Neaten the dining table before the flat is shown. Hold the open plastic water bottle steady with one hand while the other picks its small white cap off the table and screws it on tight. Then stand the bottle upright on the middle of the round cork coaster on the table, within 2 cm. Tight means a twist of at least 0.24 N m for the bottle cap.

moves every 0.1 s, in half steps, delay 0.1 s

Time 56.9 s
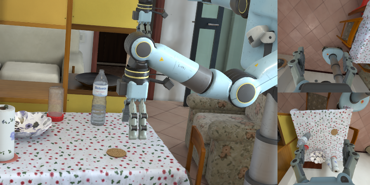C517 R507592742500600501528501404104e580535775 L503615538501600500473500596104e575582558

hold
E510496
E535487
E567476
E593467
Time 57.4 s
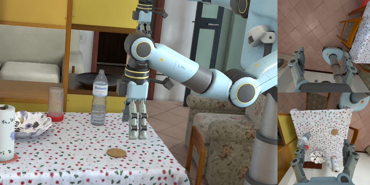C517 R507592742500600501528501404104e580535775 L503615538501600500473500596104e575582558

E599465
E583471
E552482
hold
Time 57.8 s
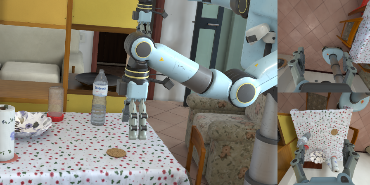C517 R507592742500600501528501404104e580535775 L503615538501600500473500596104e575582558

hold
hold
hold
hold
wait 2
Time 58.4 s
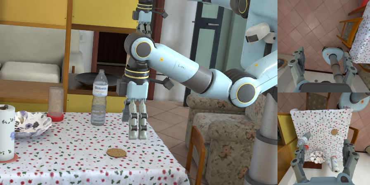C517 R507592742500600501528501404104e580535775 L503615538501600500473500596104e575582558

R491502504497500503500
R473506513492500508500
R449514526485498514500
R431522543481498522500
R416532559481498530500
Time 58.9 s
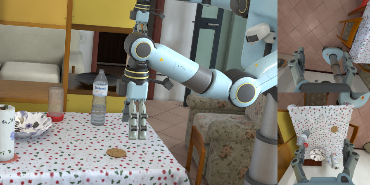C517 R502594745494600495529497404104e580539775 L503615538501600500473500596104e575582558

R411540577483500536500 L502498499
R413550591487502537500
R424560603491504537500
R438572603497504534500
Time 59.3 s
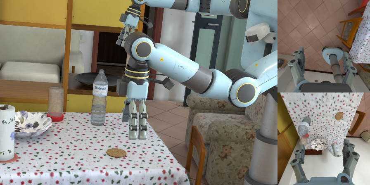C517 R484602761473594481531490405104e579550773 L503614537501600500473500596104e575582558

R458574600504506530500
R475572585508506523500
R489560569508506516500
R496544547507506511500
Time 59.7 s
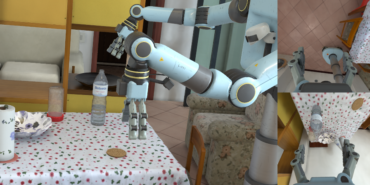C517 R475617780454587481530495405104e578563769 L503615538501600500473500596104e575582558

R498522525506504507500
R500506508
hold
hold
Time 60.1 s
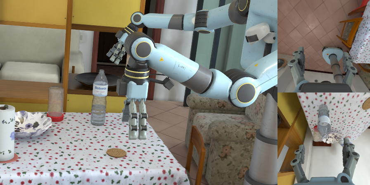C517 R474623787449585485528500404104e578566768 L503615538501600500473500596104e575582558

hold
R498506501500500500460
R494514500500500500460
R489526497500500500460
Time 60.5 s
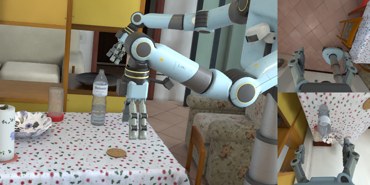C517 R474623787449585486528500404104e577566768 L503615538501600500473500596104e575582558

R484534496500500500466
R481540491
R479540489
R481534491
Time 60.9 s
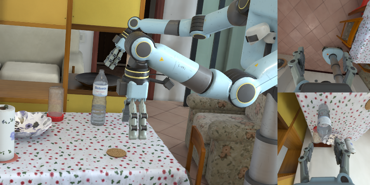C517 R470630786449585485528500404063e572573762 L503615538501600500473500596104e575582558

R485524491502500499460
R492516494502500499460
R495508497500500500460
R499504498500500500460
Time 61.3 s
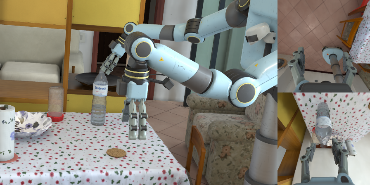C517 R467636784449585485528500404045e567576757 L503615538501600500473500596104e575582558

R500500500500500500469
hold
hold
hold
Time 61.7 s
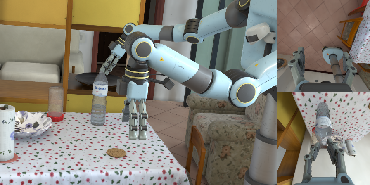C517 R467637784449585485528500404024e566576756 L503615538501600500473500596104e575582558

R500496500 L497502503501502504500
R499490498 L492506508503506510500
R501482496 L486512516507512517500
R499472490501498502500 L479516522509516527500
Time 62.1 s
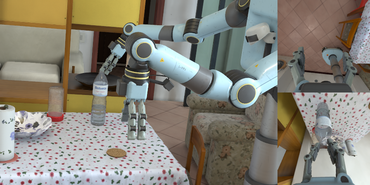C517 R467637784450585485528500404023e566576756 L502615538498600501475498597104e575584558

R498466476501494504500 L475520529512522536500
R498462461499492502500 L470522537514526544500
R499460442499488502500 L467520548517530549500
R501462425499486502500 L467516556518534553500
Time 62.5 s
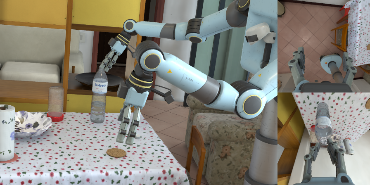C517 R466631779450585484531500405023e569575759 L496619545475596511491487599104e582592559

R504470406498482501500 L471514562519534557500
R503474396498480501500 L473512563518534559500
R503476387498478501500 L476510566518534561500
R503476385498478501500 L479508570520532561500
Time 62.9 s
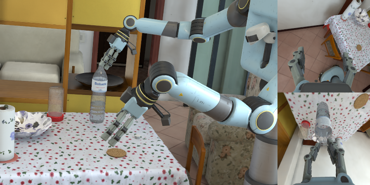C517 R467625761452585478542501409023e573576761 L490623557445577532523477595104e593603560

R503476387496478501500 L483506569520530561500
R504474389496478501500 L485506568518526561500
R501474388498478501500 L488504565518520559500
R502474390499478502500 L491504560517514557500
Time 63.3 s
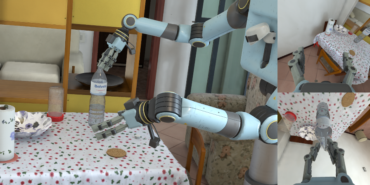C517 R467621738457585471555500417023e572581757 L485624572428543555552482583104e602609563

R502474390499478502500 L492504548513508550500
R504474389498478501500 L495504536511504541500
R502472390498478501500 L497502528508502531500
R502472390496478501500 L497502519506500521500
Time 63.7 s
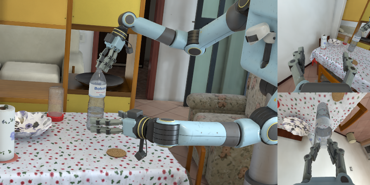C517 R468616715462585465568500426023e566589746 L483625583423510563563495578104e603611568

R502472390497478503500 L499500513503500512500
R502474392498480501500 L502498506502500506500
R502474392498480501500 L502498501
R502474390498478501500
